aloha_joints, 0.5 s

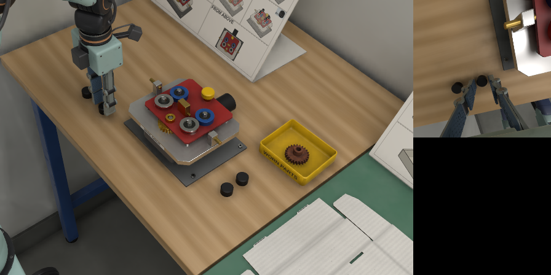R joints -24 23 12 111 -6 47 32, 405 248 34, 1 1 -100, 12 -99 0, 33. Torso joints 285. Base. Camera 56 -583 939, 40 52 -75, 83 -56 6
[-0.416, 0.399, 0.201, 1.933, -0.106, 0.812, 0.557, 0.24, 0.285, 0.000, 0.000, 0.000]

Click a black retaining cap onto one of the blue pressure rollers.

[-0.412, 0.411, 0.201, 1.944, -0.103, 0.783, 0.552, 0.10, 0.285, 0.000, 0.000, 0.000]
